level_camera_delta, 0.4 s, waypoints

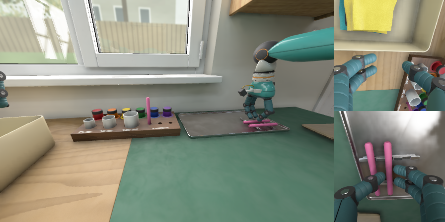R 367 192 414, 17 99 2, -13 0 99, 13, tips 0 -15 144, 12 15 146, -12 15 146. L -329 69 183, -3 98 17, -20 -18 96, 42, tips 0 30 145, 12 -29 147, -12 -29 147. Base. Head -12 22. Camera 233, 0 37 93, 100 0 0

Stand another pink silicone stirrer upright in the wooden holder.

R500507500500500500502t500499502i500500500m500501501 L500500500500500500499t500500500i500499500m500500500 B500500500 E500501
